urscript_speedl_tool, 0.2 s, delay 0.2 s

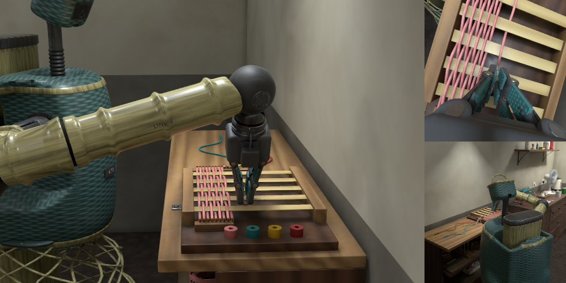R 65 370 1010, -2 94 34, 100 0 6, 7. Base. Camera 432, 0 26 97, 100 0 0

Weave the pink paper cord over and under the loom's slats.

speedl(in_tool([-0.011, -0.001, -0.015, 0.02, -0.32, 0.00]), a=5)
rq_move(255)
set_base([0.000, 0.000, 0.00])
